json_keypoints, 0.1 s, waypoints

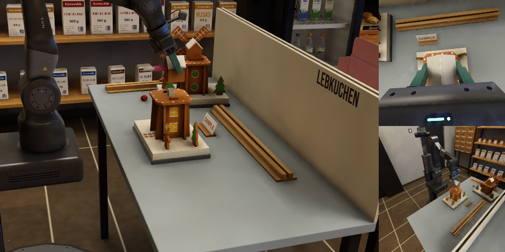R 487 -50 277, 44 -1 -90, -3 -100 0, 57. Base. Camera -9 -1570 775, 31 86 -40, 95 -32 4
{"arm": {"points": [434.1, -48.7, 385.3, 487.8, -11.7, 277.5, 485.7, -88.7, 277.5]}, "base": [0.0, 0.0, 0.000]}

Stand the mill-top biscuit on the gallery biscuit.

{"arm": {"points": [425.3, -43.7, 375.3, 478.7, -7.7, 267.3, 477.3, -82.5, 267.6]}, "base": [0.1, 0.4, 0.000]}
